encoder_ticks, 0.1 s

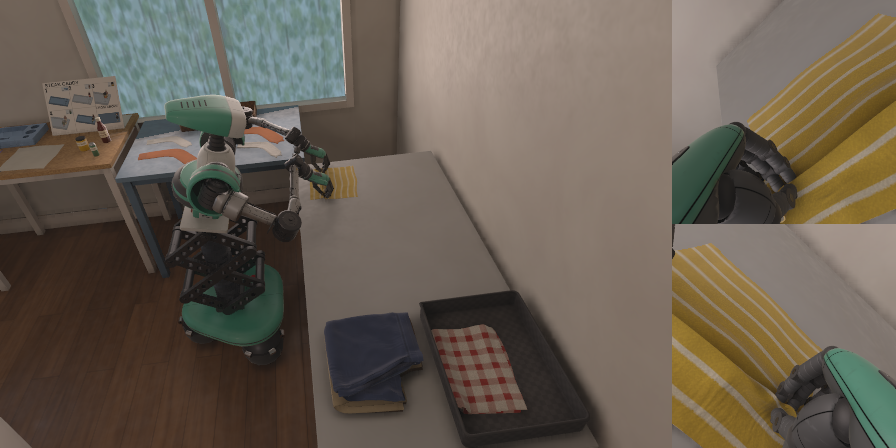R joints 74 20 -72 113 27 -96 72, 493 51 14, 4 2 -100, 99 10 4, 0, tips 17 45 121, 21 59 125, 4 59 124, -13 59 122, -28 61 109. L joints 62 79 -55 130 50 -61 51, 501 252 14, 5 0 -100, -100 9 -5, 0, tips 17 -45 121, 21 -61 125, 4 -60 124, -12 -60 121, -28 -62 109. Torso joints 150. Base. Camera 423 -1640 1173, 5 78 -62, 99 -12 -6
2892,2271,1232,3338,2355,958,2865,0,17,45,121,21,59,125,4,59,124,-13,59,122,-28,61,109,2752,2949,1417,3524,2613,1350,2633,0,17,-45,121,21,-61,125,4,-60,124,-12,-60,121,-28,-62,109,150,0,0,2048

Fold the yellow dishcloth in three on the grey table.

2890,2270,1230,3334,2358,957,2864,20,15,28,124,21,64,125,4,64,125,-13,65,122,-28,67,109,2750,2949,1415,3521,2617,1349,2628,22,15,-26,125,21,-66,126,4,-65,125,-12,-66,121,-28,-68,109,149,0,0,2048
